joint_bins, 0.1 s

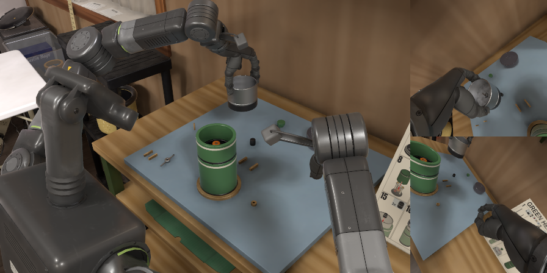R joints 134 70 -83 111 -76 85 -162, 450 -280 184, -1 0 -100, 88 47 -1, 0, tips 33 78 95, 29 110 122, 5 40 64, -10 38 59, -22 37 54. L joints 136 22 -91 80 87 -87 58, 591 67 224, 1 0 -100, -100 1 -1, 71, tips 15 -7 125, 24 -93 127, 6 -93 125, -10 -43 56, -22 -42 51. Torso joints 149. Base. Camera -84 -587 745, 52 62 -59, 74 -67 -6

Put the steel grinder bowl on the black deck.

128 128 128 128 128 128 128 0 128 128 128 128 128 128 128 128 128 128 128 128 128 128 128 134 127 131 135 133 122 136 147 128 128 128 128 128 128 128 128 128 128 128 128 128 128 128 128 128 128 128
